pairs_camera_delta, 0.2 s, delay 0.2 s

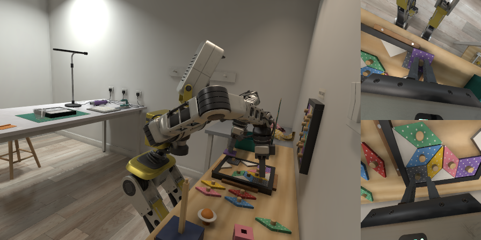R 319 204 816, 7 98 16, 38 -17 91, 28. L 242 139 1010, -25 93 27, 26 -21 94, 13. Base. Camera 1214, 9 -97 -23

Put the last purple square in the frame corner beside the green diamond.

R: position x=-19 y=+20 z=-90 rotation rx=+0.2 ry=-1.2 rz=-0.3 | L: position x=-31 y=+19 z=-93 rotation rx=-0.7 ry=+3.0 rz=+1.2 grip=-13 | base forward=+0 left=+0 turn_left=+0.0
